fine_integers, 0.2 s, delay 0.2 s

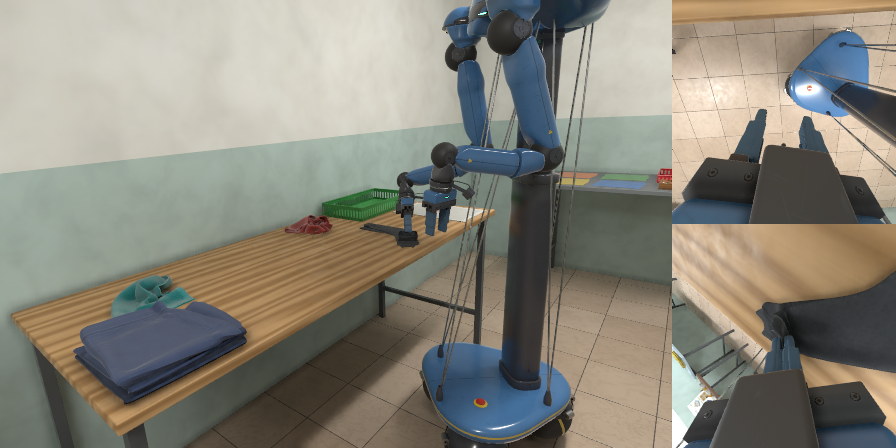R 287 -174 46, 6 59 -81, -8 -80 -59, 4. L 273 225 161, 7 -11 -99, -81 -58 1, 45. Base. Camera 565 1399 505, 1 -97 -26, -100 1 -5
28683,-17404,4620,-25097,1260,-451,378,27257,22507,16146,27324,-14047,1660,4524,0,0,0

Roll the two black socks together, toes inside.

28469,-18879,3341,-23354,1200,-503,0,27263,22498,16144,27325,-14047,1655,4524,-12,-2,3
